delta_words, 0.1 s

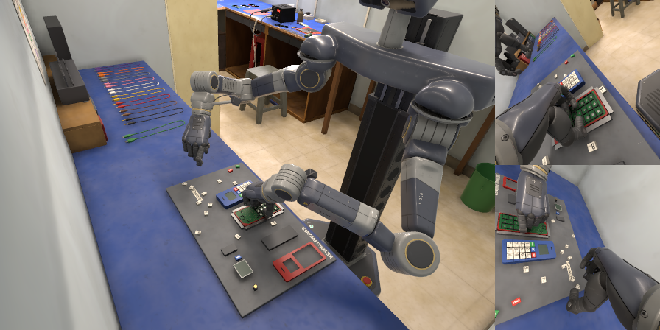R -115 567 752, 0 100 0, -14 0 -99, 28, tips 16 17 107, 16 77 108, 6 44 74, -10 40 66, -22 39 60. L 66 655 626, 0 100 1, 53 1 -85, 10, tips 18 -30 106, 18 -64 108, 6 -45 63, -10 -42 57, -22 -42 52. Base. Camera 673, 3 61 79, 100 -4 0

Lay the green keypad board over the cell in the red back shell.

R right 0 tipaway 0 close 1t500500500i500500500m500500500r500500500l501500500 L left 1 up 7 near 2 open 1t500500501i500499500m500501501r500500501l500500500
